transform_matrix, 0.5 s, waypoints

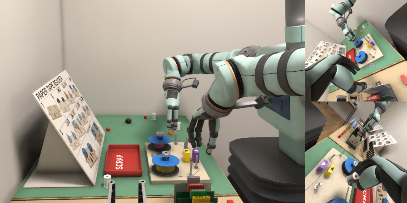R 379 -113 127, 1 0 -100, 25 97 0, 9, tips 12 29 104, 21 50 106, 5 51 105. L 352 171 172, 0 0 -100, -35 94 0, 33, tips 13 -17 104, 18 -62 105, 3 -62 105. Base. Camera 530 802 438, -9 -97 -25, -100 8 3
right matrix: -0.968 0.252 0.005 0.379 0.252 0.968 0.000 -0.113 -0.005 0.001 -1.000 0.127; gripper: 0.009; thumb: 0.012 0.029 0.104; index: 0.021 0.050 0.106; middle: 0.005 0.051 0.105
left matrix: -0.938 -0.347 0.004 0.352 -0.347 0.938 0.000 0.171 -0.004 -0.001 -1.000 0.172; gripper: 0.033; thumb: 0.013 -0.017 0.104; index: 0.018 -0.062 0.105; middle: 0.003 -0.062 0.105
base: 0.000 0.000 0.000

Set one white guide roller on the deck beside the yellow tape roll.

right matrix: -0.971 0.240 -0.001 0.345 0.240 0.971 0.001 -0.001 0.001 0.001 -1.000 0.112; gripper: 0.000; thumb: 0.014 0.040 0.101; index: 0.019 0.043 0.104; middle: 0.005 0.047 0.103
left matrix: -0.941 -0.338 0.003 0.352 -0.338 0.941 0.003 0.171 -0.004 0.002 -1.000 0.172; middle: 0.003 -0.063 0.105
base: 0.000 0.000 -0.001
